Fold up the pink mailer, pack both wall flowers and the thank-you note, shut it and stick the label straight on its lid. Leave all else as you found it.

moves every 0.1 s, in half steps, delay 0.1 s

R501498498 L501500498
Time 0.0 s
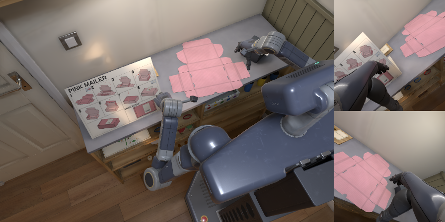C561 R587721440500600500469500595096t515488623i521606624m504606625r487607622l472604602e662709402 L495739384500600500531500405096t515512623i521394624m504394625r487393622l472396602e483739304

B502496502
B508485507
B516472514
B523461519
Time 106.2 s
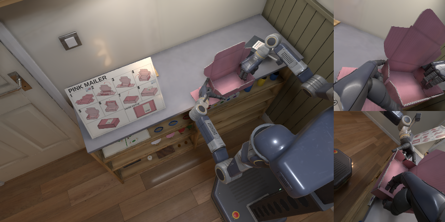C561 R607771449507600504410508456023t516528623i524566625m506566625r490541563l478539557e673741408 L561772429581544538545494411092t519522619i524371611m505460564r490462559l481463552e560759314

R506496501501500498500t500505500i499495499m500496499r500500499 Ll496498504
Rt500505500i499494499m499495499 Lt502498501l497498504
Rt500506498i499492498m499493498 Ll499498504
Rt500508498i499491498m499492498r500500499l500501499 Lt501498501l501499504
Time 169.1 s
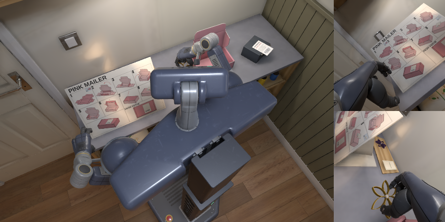C561 R519750453500600501408499539031t515513625i515574625m506545563r490542556l478542551e581745397 L407742348488590542524544413064t515493624i524413625m506414625r490460566l478461560e470761309

R582508497498534498500
R584506517500534498500
R586506533500532498500
R585506541500530500500e518492490
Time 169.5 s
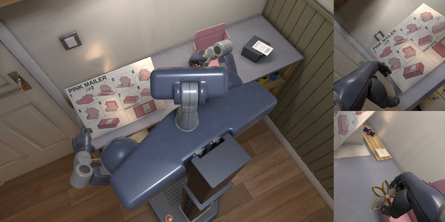C561 R536751452500600500421500561031t515514624i515574626m506545563r490543556l478542551e581750385 L407742348488590542524544413064t515493624i524413625m506414625r490460566l478461560e470761309

R579504539500528500500
R550502521500516498500
hold
R500498498
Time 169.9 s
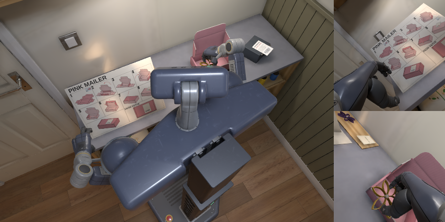C561 R551753460500600499434500575031t514514624i515574626m506545563r490543556l478542551e584749384 L407742348488590542524544413064t515493624i524413625m506414625r490460566l478461560e470761309

hold
hold
hold
hold
R498498498
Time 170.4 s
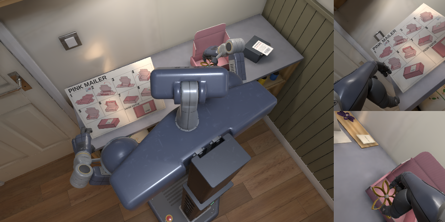C561 R552753460500600500434501575031t514514624i515574626m506545563r490543556l478542551e584748384 L407742348488590542524544413064t515493624i524413625m506414625r490460566l478461560e470761309

hold
hold
hold
R494508530500502500500
R489520560
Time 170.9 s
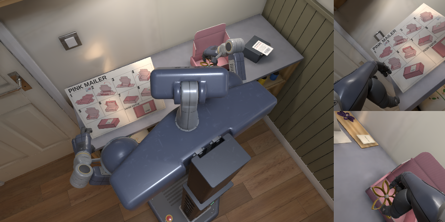C561 R552753460500600500434501575031t514514624i515574626m506545563r490543556l478542551e584748384 L407742348488590542524544413064t515493624i524413625m506414625r490460566l478461560e470761309

R487536560
R491550546
R494560524
R498560508
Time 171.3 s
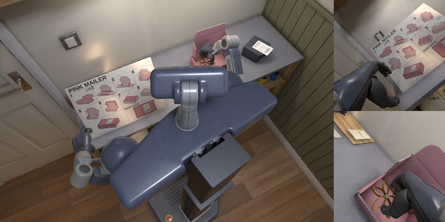C561 R550760472501600499434501575031t514514624i515574626m506545563r490543556l478542551e584747390 L407742348488590542524544413064t515493624i524413625m506414625r490460566l478461560e470761309

R498548500502502502500
R500534498e494510484
R500526498
R500520498
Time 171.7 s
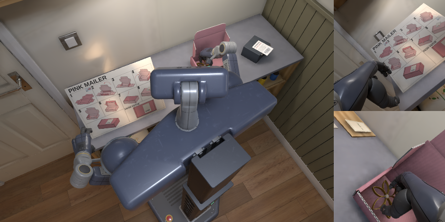C561 R549771474500600499435500576031t514514624i515574626m506545563r490543556l478542551e580750387 L407742348488590542524544413064t515493624i524413625m506414625r490460566l478461560e470761309

R498512498
hold
R500500496
hold
